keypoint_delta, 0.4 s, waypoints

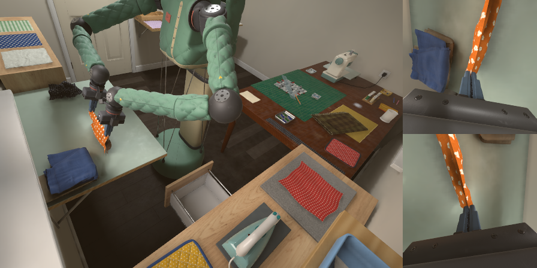R -475 749 874, -28 93 -22, -73 -36 -58, 2. L -341 748 708, -27 94 -22, 73 35 58, 2. Base. Camera 1663, 11 69 72, 99 -16 0

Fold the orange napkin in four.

R529523522485494490480486486 L529523522485494488480486484 B500500500
